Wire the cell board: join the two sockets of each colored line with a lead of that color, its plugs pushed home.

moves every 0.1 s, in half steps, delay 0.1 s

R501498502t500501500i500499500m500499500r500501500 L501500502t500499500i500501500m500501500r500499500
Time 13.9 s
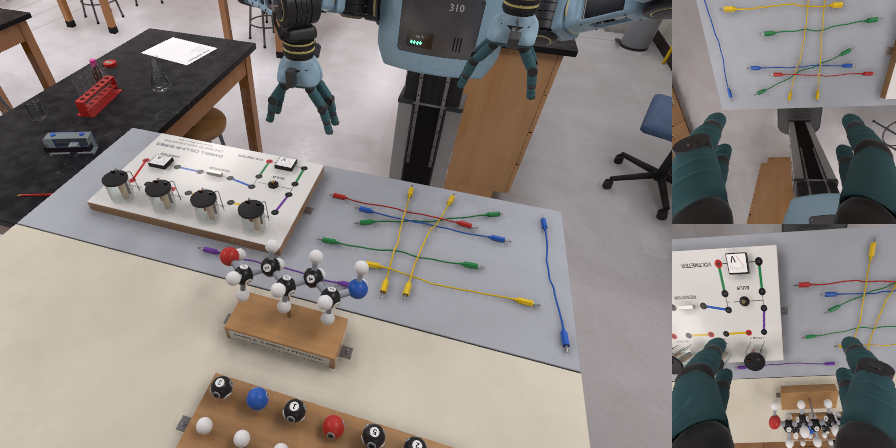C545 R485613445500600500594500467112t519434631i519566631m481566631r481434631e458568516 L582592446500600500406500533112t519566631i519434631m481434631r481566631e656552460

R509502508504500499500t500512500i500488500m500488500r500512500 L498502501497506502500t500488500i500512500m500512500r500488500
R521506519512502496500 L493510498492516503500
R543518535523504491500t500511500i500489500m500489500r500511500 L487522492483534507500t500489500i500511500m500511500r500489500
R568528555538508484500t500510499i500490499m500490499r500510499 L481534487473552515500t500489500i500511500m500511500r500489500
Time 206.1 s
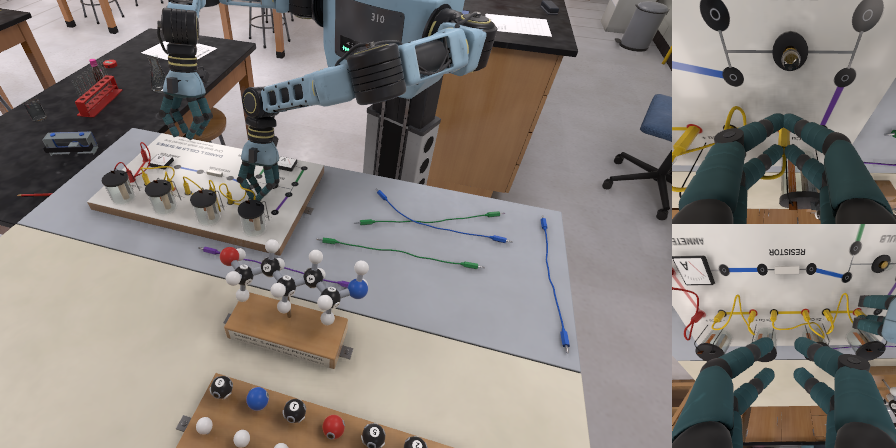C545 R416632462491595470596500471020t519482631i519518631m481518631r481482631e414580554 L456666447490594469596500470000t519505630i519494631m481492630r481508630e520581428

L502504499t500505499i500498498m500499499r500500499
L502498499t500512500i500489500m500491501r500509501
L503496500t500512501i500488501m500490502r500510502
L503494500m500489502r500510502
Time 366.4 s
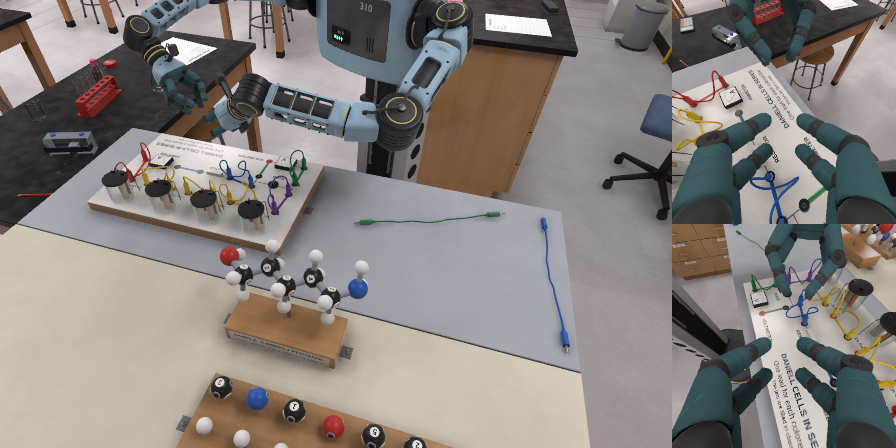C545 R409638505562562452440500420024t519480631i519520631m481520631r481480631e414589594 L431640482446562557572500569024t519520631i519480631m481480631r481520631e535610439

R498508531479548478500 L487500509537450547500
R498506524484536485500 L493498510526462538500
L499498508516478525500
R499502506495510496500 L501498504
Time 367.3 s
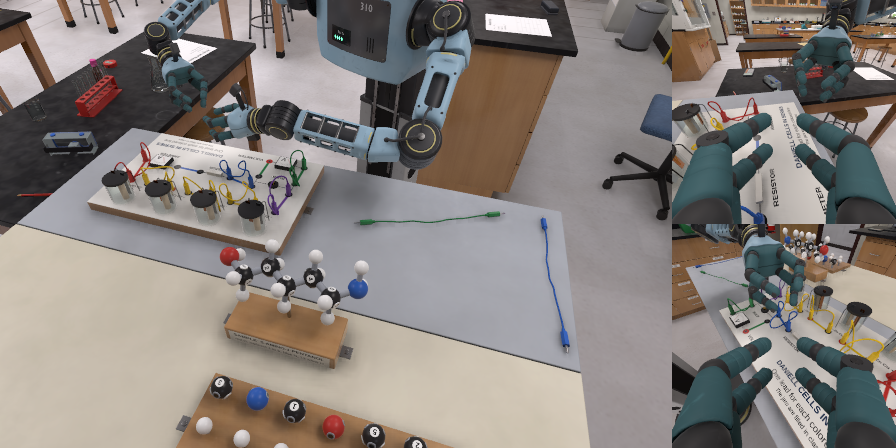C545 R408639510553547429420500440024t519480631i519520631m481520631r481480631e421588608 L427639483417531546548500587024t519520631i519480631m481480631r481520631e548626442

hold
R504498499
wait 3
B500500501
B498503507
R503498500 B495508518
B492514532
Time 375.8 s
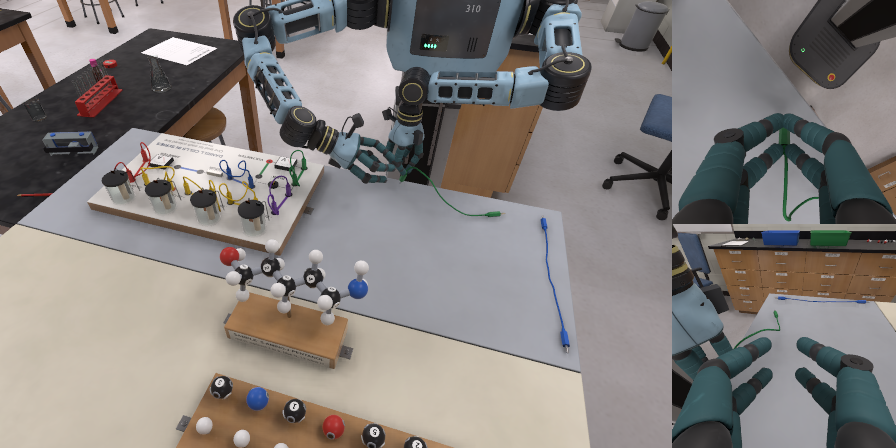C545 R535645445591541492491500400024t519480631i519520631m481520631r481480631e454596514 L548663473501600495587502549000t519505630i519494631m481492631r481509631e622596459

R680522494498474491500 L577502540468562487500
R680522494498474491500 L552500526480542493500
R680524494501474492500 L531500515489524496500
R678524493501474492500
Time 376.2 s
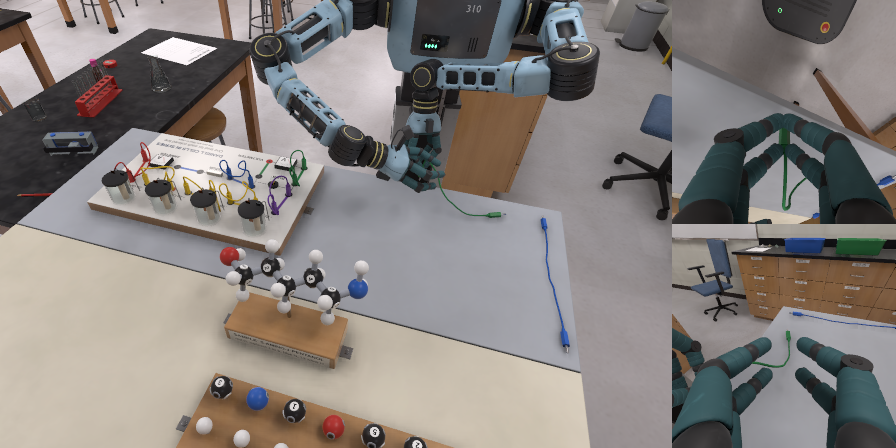C545 R563648444593537506507500400024t519480631i519520631m481520631r481480631e466606498 L561663479503597474599501515000t519505630i519494631m481492631r481509631e624591458

R676526492501474492500
R655534495500478493500
R629546497499482496500 L502498503
R586562499
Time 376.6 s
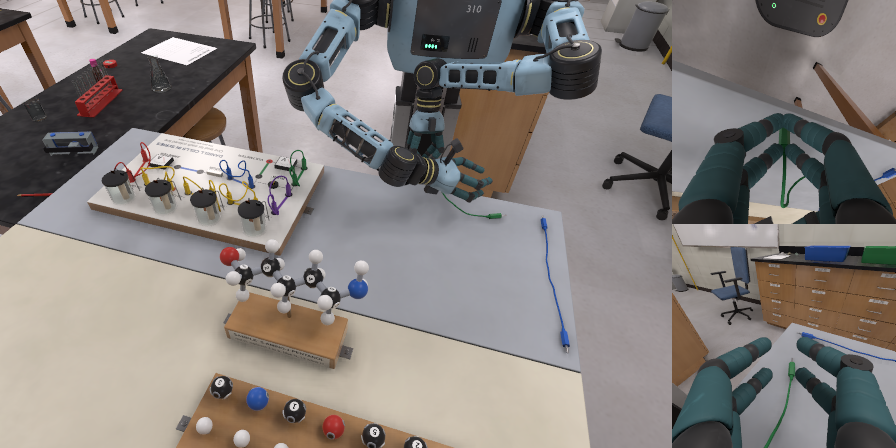C545 R590653442593532520521500402024t519480631i519520631m481520631r481480631e487615484 L562663479503596472599500510000t519505630i519494631m481492631r481509631e624590458

R550572500499494498500
R523568501
R510554503
R502534503
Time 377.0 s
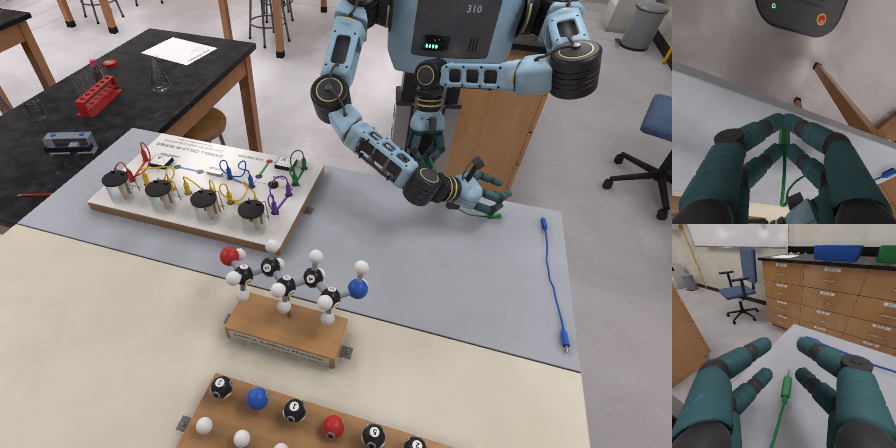C545 R601663442592531526527500404024t519480631i519520631m481520631r481480631e501621482 L562663479503596472599500510000t519505630i519494631m481492631r481509631e624590458

hold
hold
hold
hold
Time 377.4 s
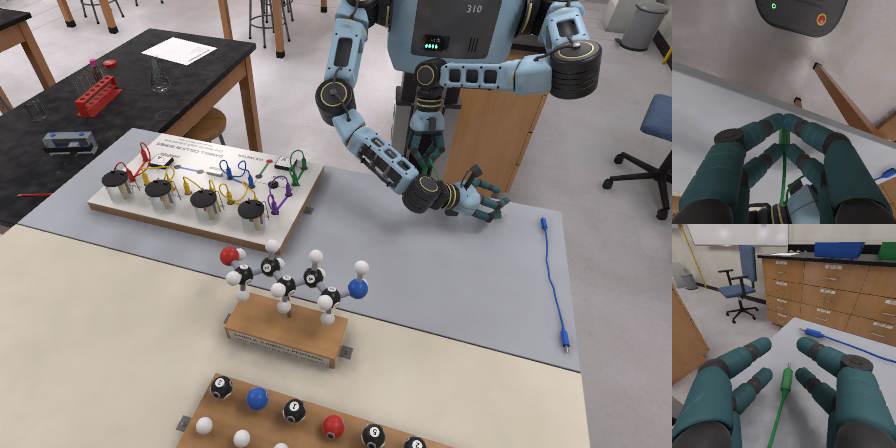C545 R601667442592531525527500404024t519480631i519520631m481520631r481480631e503623482 L562663479503596472599500510000t519505630i519494631m481492631r481509631e624590458

hold
hold
R500498500
hold
R500500500
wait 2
R500498503
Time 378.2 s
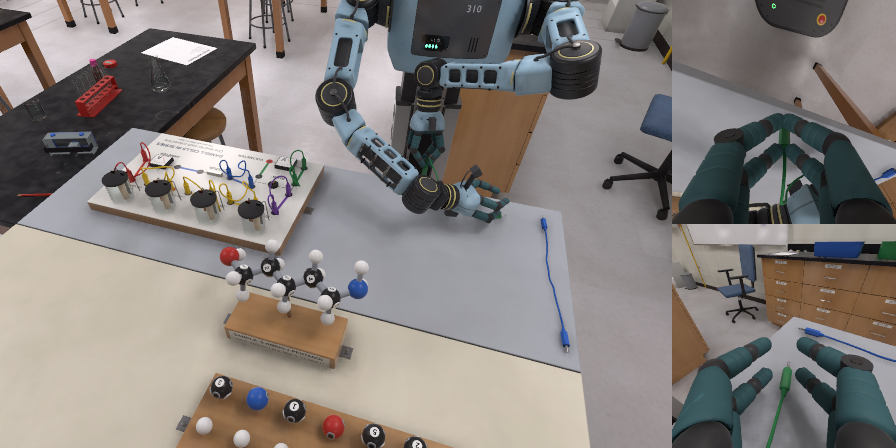C545 R601667442592531525527500404024t519480631i519520631m481520631r481480631e503623482 L562663479503596472599500510000t519505630i519494631m481492631r481509631e624590458

hold
hold
R494506502500514500500t500505500i500496500m500495500r500506500
R490516503501526502500
R488528504501528502500i500496500m500495500
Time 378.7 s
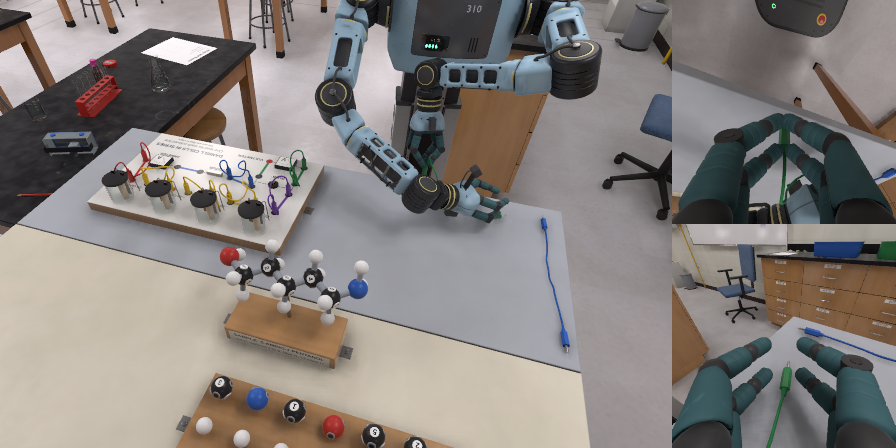C545 R601667442592531524525500403023t519481631i519520631m481519631r481480631e502624483 L562663479503596472599500510000t519505630i519494631m481492631r481509631e624590458

R490536503500524500500t500502499m500497499r500503499
R494536502t500506498i500491498m500491497r500509497
R498530501t500501500i500498500m500499500r500501500
Rt500499501m500501501r500499501
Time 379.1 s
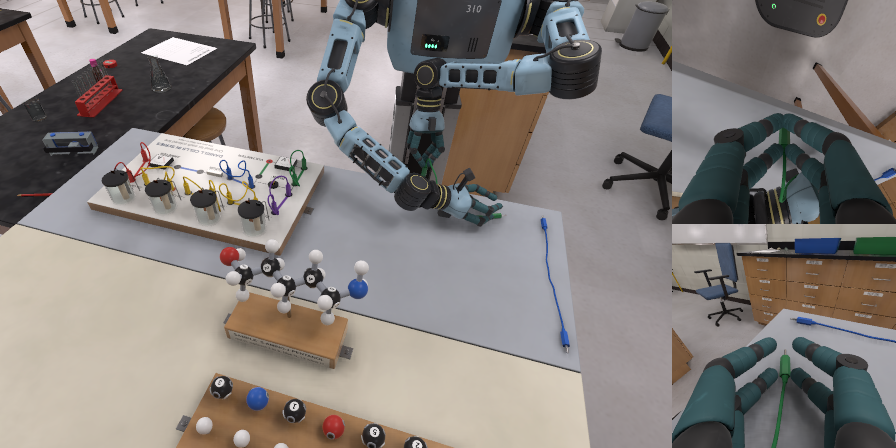C545 R599672442594531511512500401013t519486630i519515631m481514630r481487630e498627487 L562663479503596472599500510000t519505630i519494631m481492631r481509631e624590458

hold
hold
Rt500505500i500496500m500496500r500505500
Rm500495500
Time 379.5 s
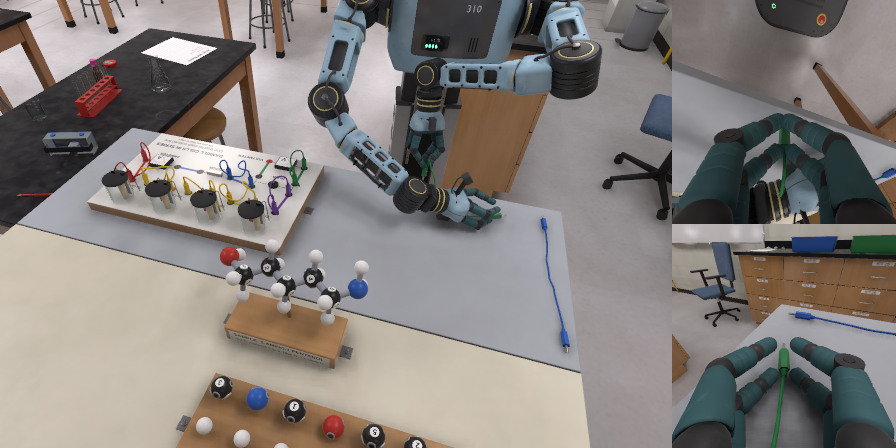C545 R599675442595531510511500401012t519486631i519514631m481514631r481487631e498628488 L562663479503596472599500511000t519505630i519494631m481492631r481509631e624590458

Rt500506500r500505500
Rt500505500i500496501m500495500r500505500
Rt500505500i500496501m500499500r500501500
Rt500505500i500496501
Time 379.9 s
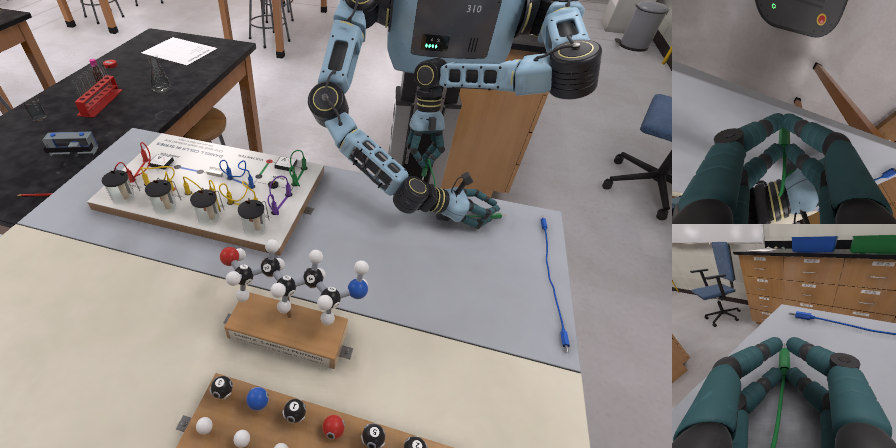C545 R599675442595531510511500401002t519492631i519510631m481510631r481490632e498628488 L562663479503596472599500510000t519505630i519494631m481492631r481509631e624590458

Rt500506500i500494500
Ri500493499
Rt500505499i500492498
Rt500506497i500490496m500492497r500508497
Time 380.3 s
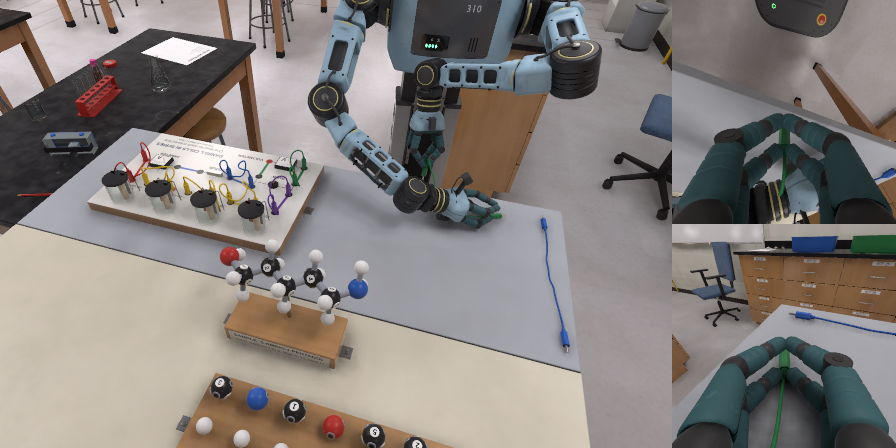C545 R599675442595531510511500401000t519496633i519508633m481510632r481490632e498628488 L562663479503596472599500510000t519505630i519494631m481492631r481509631e624590458

Rt500511494i500484492m500485494r500515494
Rt500515492i500477488m500479490r500521490
Rt500515492i500476487m500479489r500522489
Rr500521489
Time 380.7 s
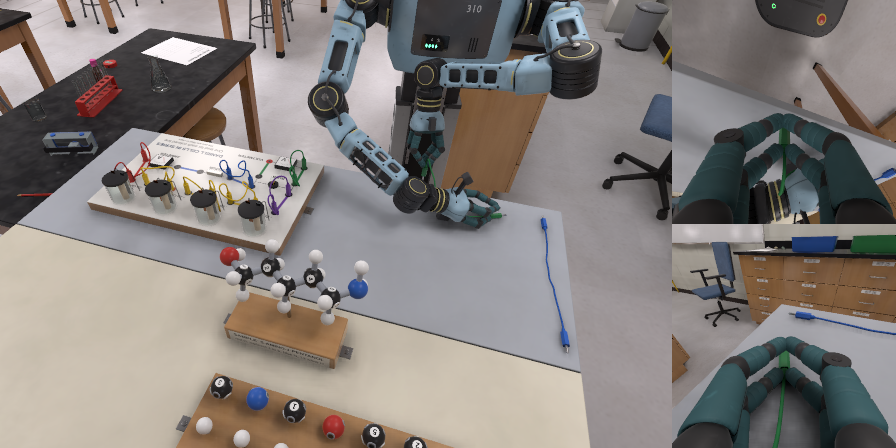C545 R599675442595531510511500401000t519497632i519507633m481509631r481492631e498628488 L562663479503596472599500510000t519505630i519494631m481492631r481509631e624590458

Ri500477487
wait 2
R501492502
R500482503
R491458502 L510498503
R480434500 L520498503
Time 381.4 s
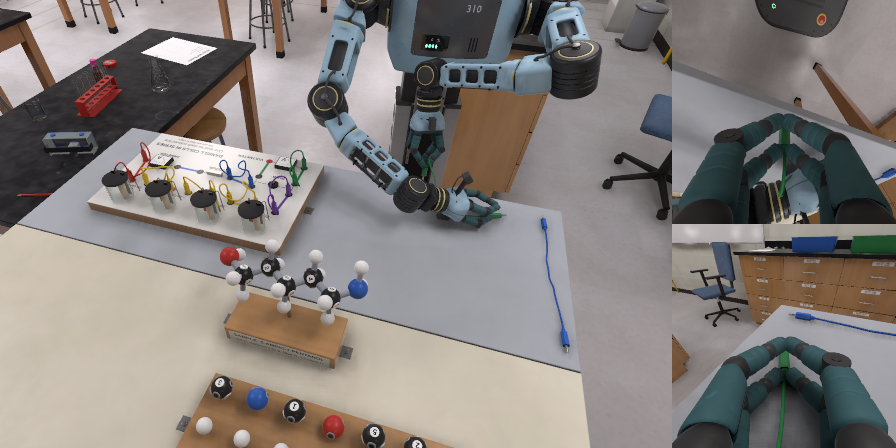C545 R599674442595531510511500401000t519497632i519507633m481509631r481492631e498628487 L562663479503596472599500510000t519505630i519494631m481492631r481509631e624590458

R458404496 L541494502
R436380495e419436498 L561492502
R419362495500498500500e411424504 L576490499
R410352499500494500500e412416508 L584490496
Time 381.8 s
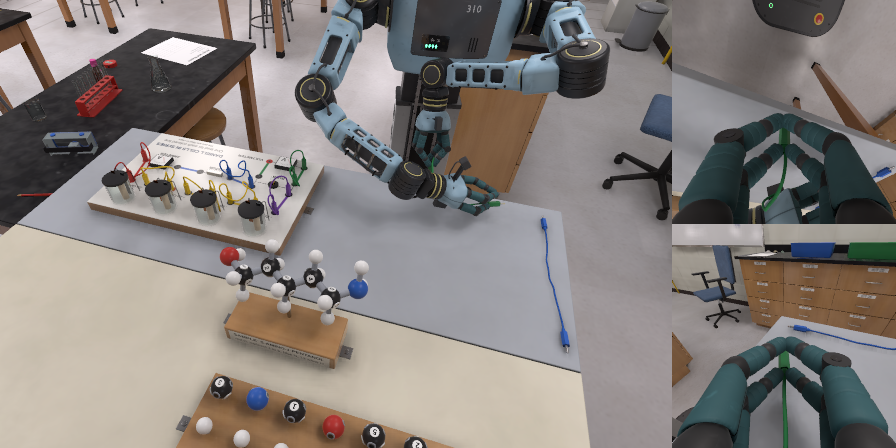C545 R594661441594531510510500401000t519497632i519507633m481509631r481492631e489622487 L567663479502596472599501510000t519505630i519494631m481492631r481509631e629589457

R411346504502488499500 L581492488
R414342511502478499500 L575494477
R419350518500462500500 L566498461
R421362524498444501500 L558498445499500498500
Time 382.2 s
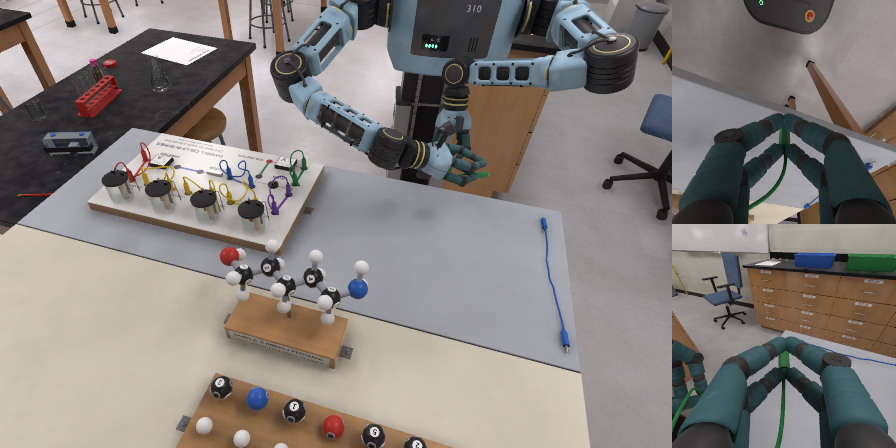C545 R580638441594531514515500401000t519497632i519507633m481509631r481492631e476609488 L580661478502596472599501510000t519505630i519494631m481492631r481509631e642586457

R427392526496426508500 L546496434
R433420524493412515500 L535490427
R445450520483408525500 L523482431
R453472514473408535500 L514474435497500500500
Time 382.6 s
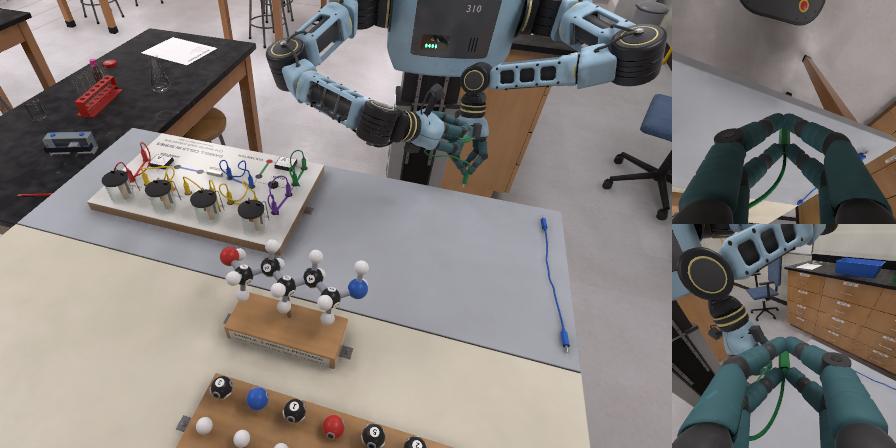C545 R567620445583535544547499412000t519497632i519507633m481509631r481492631e478601484 L588661468503596472599500510000t519505630i519494631m481492631r481509631e654582459

R462486508458416541500e587430443 L505466446
R466492505446424545500e571424458 L501458457
R467498499435430543500e547422473 L498450464497498500500
R465502496426436542500e523422488 L495444469
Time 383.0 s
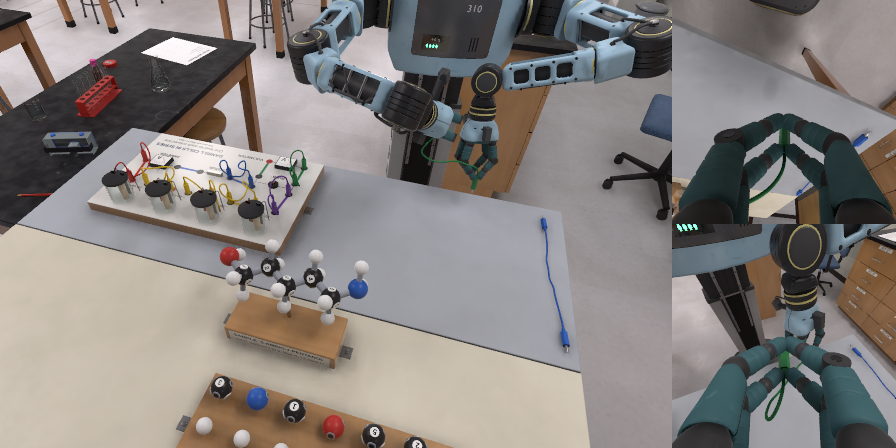C545 R560617447548559565581499442000t519497632i519507633m481509631r481492631e490591474 L589656458503596471599500510000t519505630i519494631m481492631r481509631e659578461

R461512494420440536500e495428504 L496434471e509478508
R456520490414446531500 L497428472e513474511
R452528488409450525500 L499420476497500500500
R451532487407452519500 L499414476
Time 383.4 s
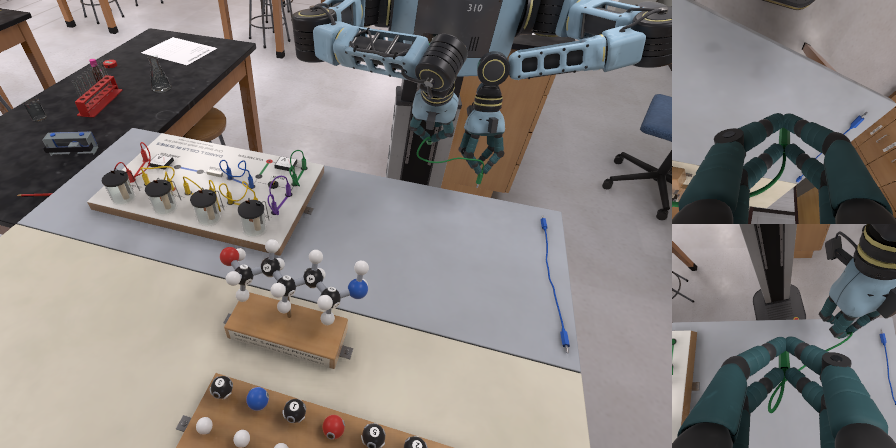C545 R553620445513589543596499472000t519497632i519507633m481509631r481492631e491579474 L589647453503596471599500511000t519505630i519494631m481492631r481509631e660574462

R449536485407456512500 L499414478
R450536482410458506500 L499416478
R459530485426464500500 L500430483
R470522490443472497500 L501446487
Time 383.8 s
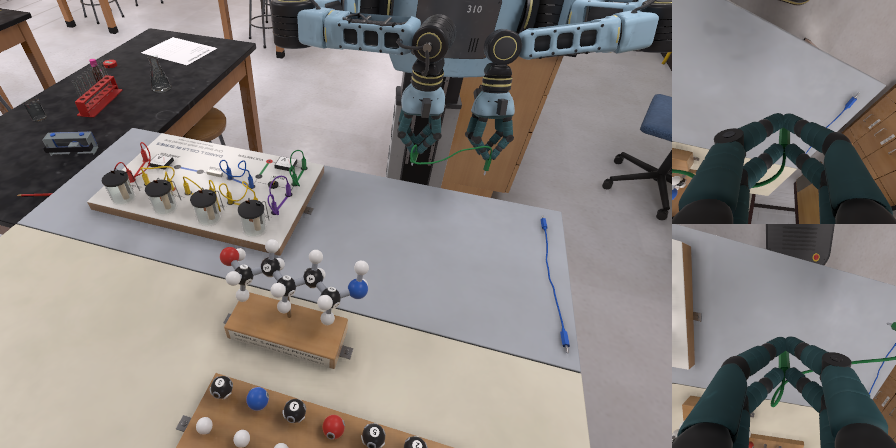C545 R545626441500600495600500497000t519497632i519507633m481509631r481492631e478577481 L589633449503595470599500511000t519505630i519494631m481492631r481509631e663568464

R482514496464482499500 L501466492
hold
R497502500493496500500
hold
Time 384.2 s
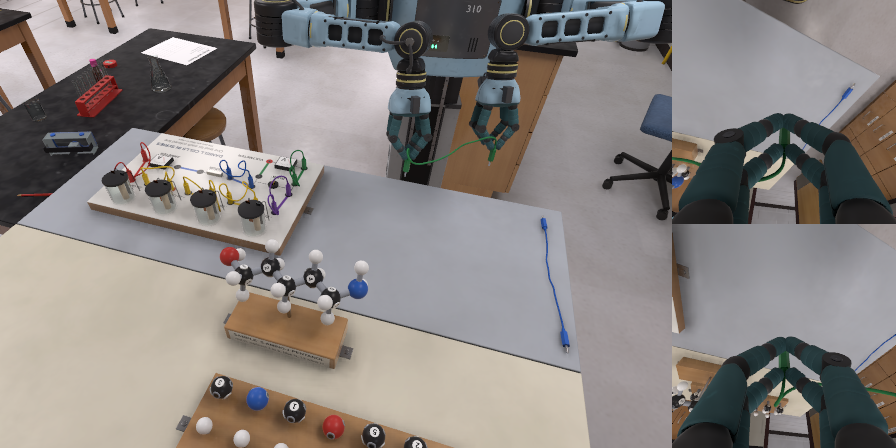C545 R541629439503595470599500510000t519497632i519507633m481509631r481492631e470579488 L589627447503595470599500511000t519505630i519494631m481492631r481509631e663566465

R501500502
hold
hold
hold
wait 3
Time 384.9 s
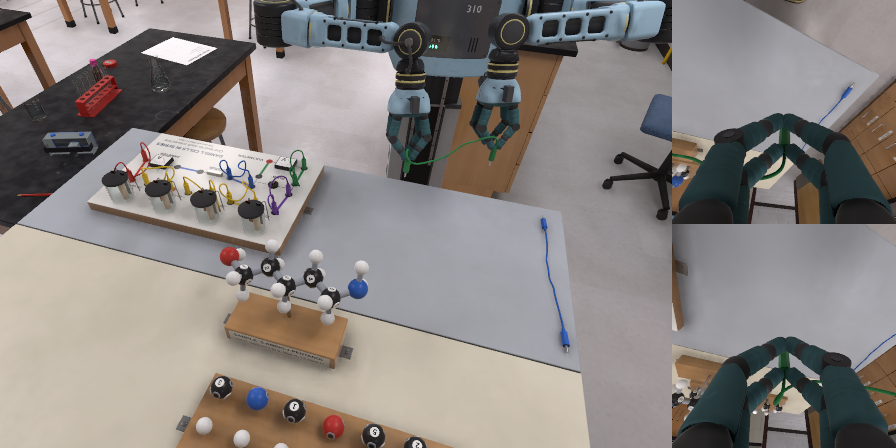C545 R541629439503595470599500511000t519497632i519507633m481509631r481492631e470579488 L589626447503595470599500511000t519505630i519494631m481492631r481509631e663566465

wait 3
B500497497
B500488486
B499475472
L491498504499500498500 B499462457
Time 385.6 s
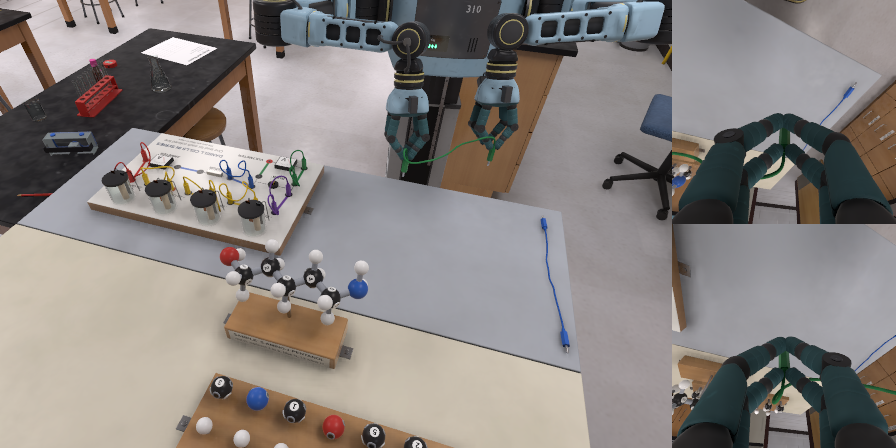C545 R538629440502595470600501509000t519497632i519507633m481509631r481492631e467579490 L587626447502595470600501509000t519505630i519494631m481492631r481509631e660566464

B498452446
B497446438
L496498505 B496443435
B497443435
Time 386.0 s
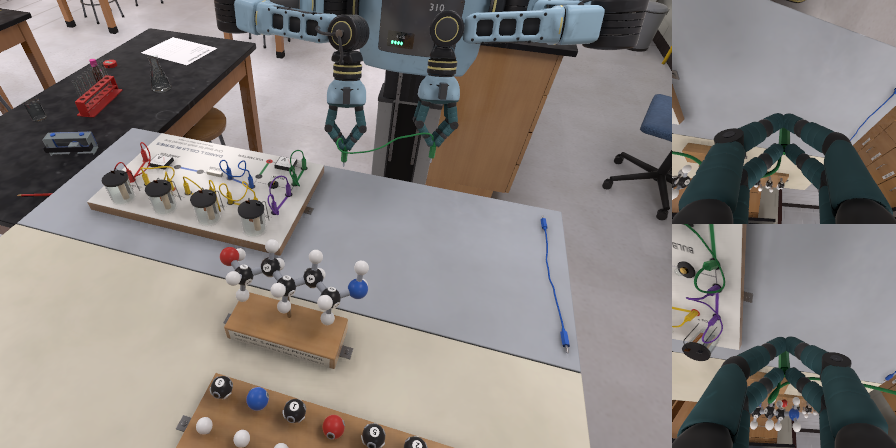C545 R502629450498595470600500494000t519497632i519507633m481509631r481492631e440579512 L551627450498595469600500494000t519505630i519494631m481492631r481509631e627566456

B497446438
B497452445
B498461455
B499473469
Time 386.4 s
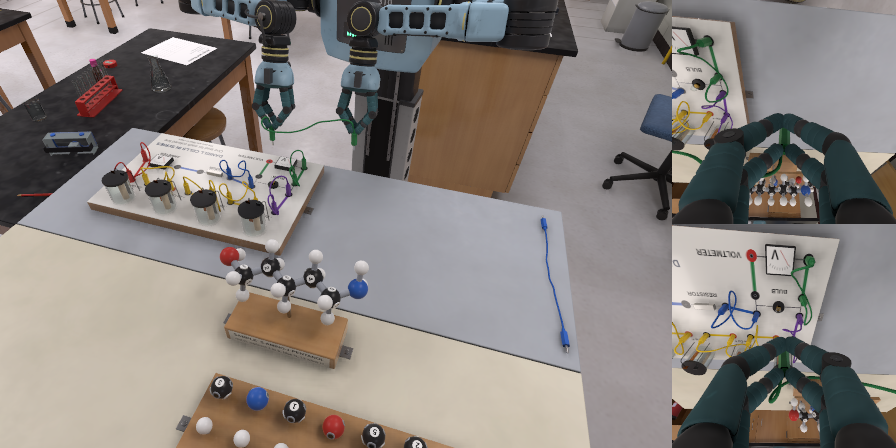C545 R462629471493595470597500476000t519497632i519507633m481509631r481492631e413579542 L510626462493595470597500476000t519505630i519494631m481492631r481509631e587566453

B500486484
hold
L511500494
hold
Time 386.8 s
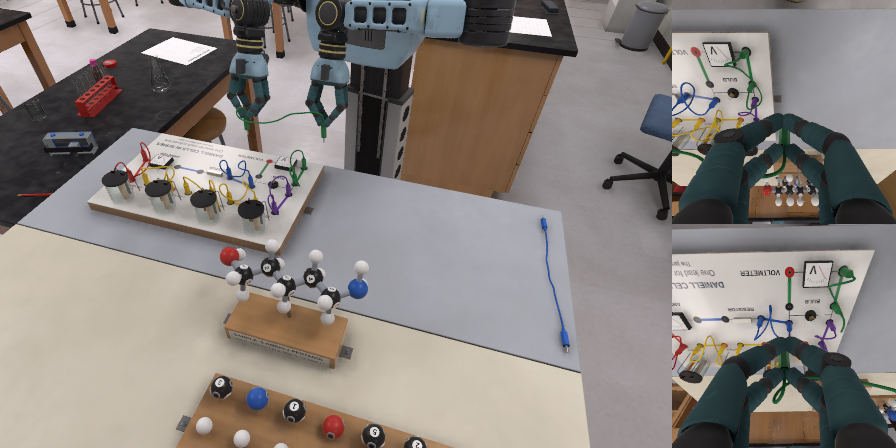C545 R450629479491595471595500470000t519497632i519507633m481509631r481492631e406579552 L497626467491595470595500470000t519505630i519494631m481492631r481509631e574566454

hold
hold
hold
hold
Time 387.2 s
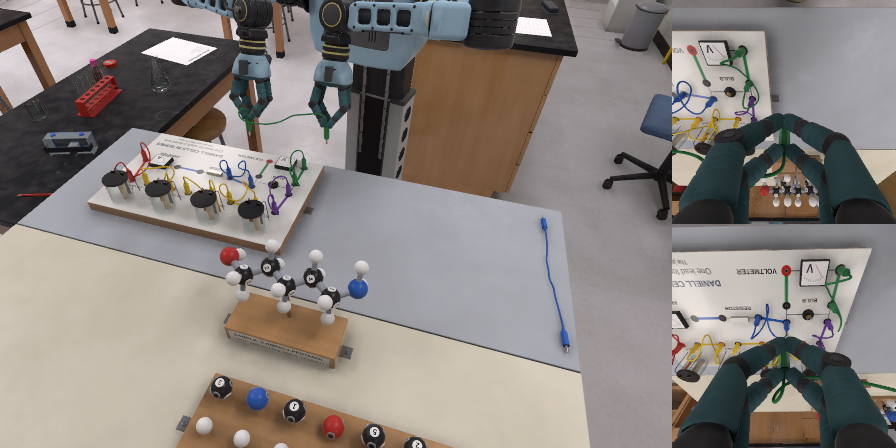C545 R451629479491595471595500470000t519497632i519507633m481509631r481492631e406579552 L498626467491595471595500470000t519505630i519494631m481492631r481509631e574566454

hold
hold
hold
hold
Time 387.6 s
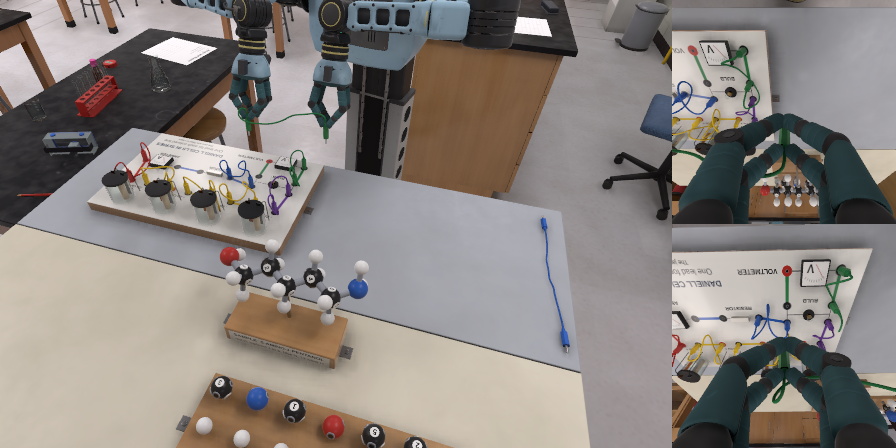C545 R451629479491595471595500470000t519497632i519507633m481509631r481492631e406579552 L498626466491595471595500470000t519505630i519494631m481492631r481509631e573566454

hold
hold
hold
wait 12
R504518502 L494510505
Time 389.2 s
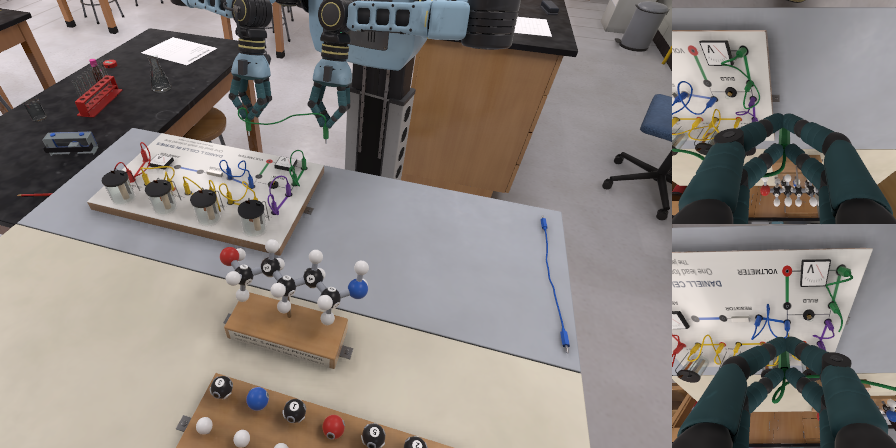C545 R451629479491595471595500470000t519497632i519507633m481509631r481492631e406579552 L498626467491595471595500470000t519505630i519494631m481492631r481509631e573566454

R504540502 L485520506
R506578501 L476528508
R506606501 L472530509
R507620502 L479524508
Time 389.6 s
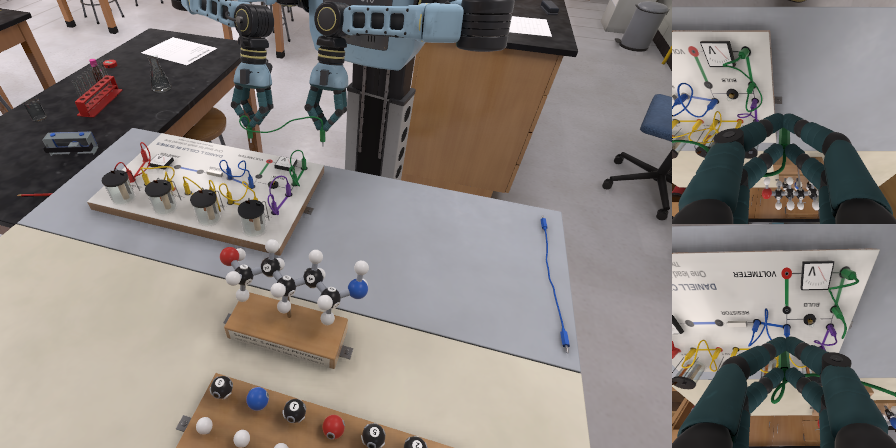C545 R451636478491595471595500470000t519497632i519507633m481509631r481492631e406581552 L496629467491595471595500470000t519505630i519494631m481492631r481509631e571567454

R507616502
R508592504
R505564504
R504536502e502510496
